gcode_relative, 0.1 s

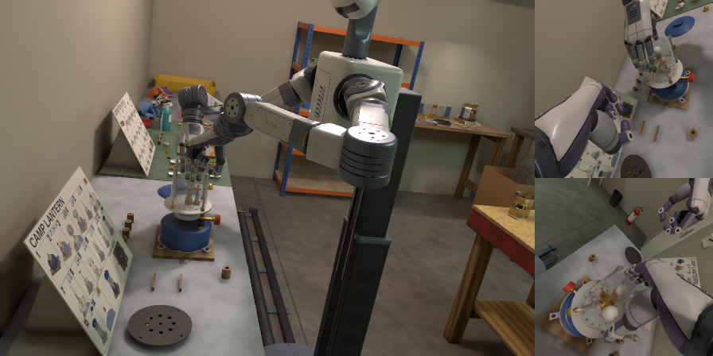R 468 4 1067, 4 1 -100, -15 99 0, 96, tips 14 -17 121, 21 105 124, 4 104 126, -12 101 122, -27 98 105. L 445 216 1133, 0 1 -100, -71 71 0, 6, tips 18 -32 106, 18 -62 108, 7 -43 74, -10 -40 66, -22 -39 60. Base. Camera 513 1325 1538, -19 -92 -33, -98 14 15

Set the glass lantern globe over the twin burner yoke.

T1 G91 G1 X0.0 Y0.0 Z-0.5 A0.0 B0.0 C0.0 S92.1
T1 M100 (thumb) 1.3 -11.4 -2.7
T1 M100 (index) 0.4 4.3 -1.3
T1 M100 (middle) -0.2 5.3 0.0
T1 M100 (ring) -0.1 3.1 -0.3
T2 G91 G1 X0.0 Y0.0 Z0.0 A0.0 B0.0 C0.0 S6.3
